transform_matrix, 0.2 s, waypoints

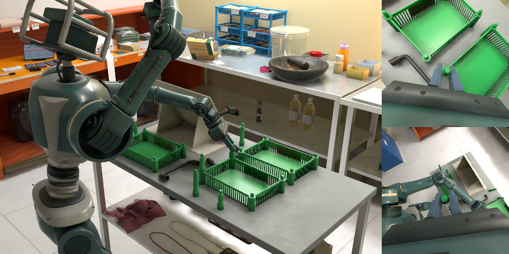R 392 136 1422, 2 57 -82, 100 -2 1, 18. L 642 -15 948, 45 -37 -81, -64 -77 0, 18. Base. Camera -270 -1314 1726, 44 80 -40, 87 -49 -1
right matrix: 0.006 1.000 0.022 0.392 0.821 -0.017 0.570 0.136 0.571 0.014 -0.821 1.422; gripper: 0.018
left matrix: 0.626 -0.638 0.448 0.642 -0.519 -0.770 -0.372 -0.015 0.583 0.001 -0.813 0.948; gripper: 0.018
base: 0.000 0.000 0.000

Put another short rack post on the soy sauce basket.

right matrix: 0.005 1.000 0.022 0.390 0.821 -0.017 0.570 0.137 0.571 0.015 -0.821 1.422; gripper: 0.000
left matrix: 0.631 -0.636 0.445 0.641 -0.520 -0.772 -0.367 -0.014 0.577 0.001 -0.817 0.947; gripper: 0.000
